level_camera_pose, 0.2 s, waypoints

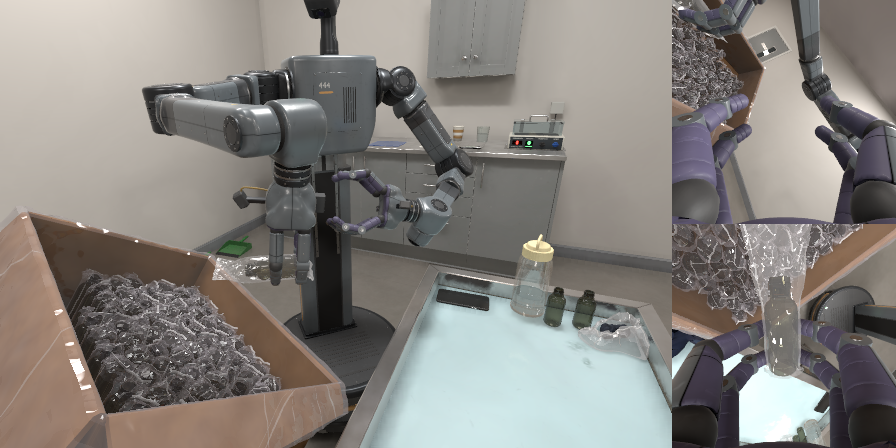R -100 309 586, -14 98 15, -13 -17 98, 28, tips 22 -26 176, 22 21 175, -22 22 175, -22 -24 175. L -2 248 820, -94 -26 -22, 14 -89 44, 90, tips 22 54 176, 22 -55 176, -22 -55 176, -22 55 176. Camera 619, -1 36 93, 100 3 0
R475577397486598515487483598028t500500500i500500500m500500500r500500500 L499562455406474478514411544090t500500500i500500500m500500500r500500500

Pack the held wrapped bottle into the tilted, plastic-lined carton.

R475581395476597506479489597013t500510497i500486495m500486495r500515495 Lt500501500
